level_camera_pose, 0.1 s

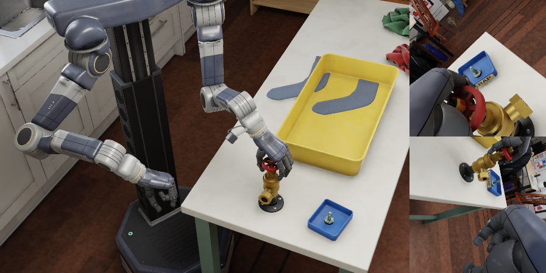R -201 1229 1065, 12 94 -32, 93 0 36, 15, tips 15 26 124, 15 68 126, 7 43 74, -10 40 66, -21 39 60. L 119 1261 1208, -1 100 -1, -82 0 58, 48, tips 15 -15 124, 21 -78 125, 4 -79 126, -13 -79 122, -28 -81 109. Base. Camera 1405, -5 67 74, 100 7 0
R450807516512594468593500536015t500500500i500500500m500500500r500500500l500500500 L530815552499600499418500558048t500500500i500500500m500500500r500500500l500500500 B500500500

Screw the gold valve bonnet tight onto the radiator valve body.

L530815551500600500401500513047t500498500i500502500m500502500r500502500l501502500
